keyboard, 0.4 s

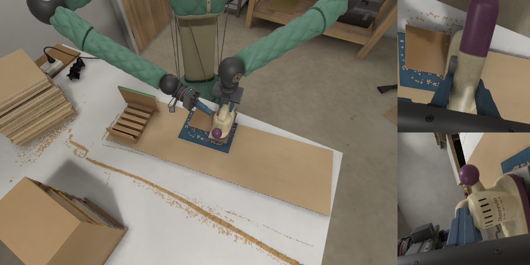R 24 696 492, 80 22 -55, -18 97 13, 0. L 96 709 524, 1 100 -1, 93 -1 -36, 34. Base. Camera 1669, -3 87 49, 100 3 0

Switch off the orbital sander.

L> x10
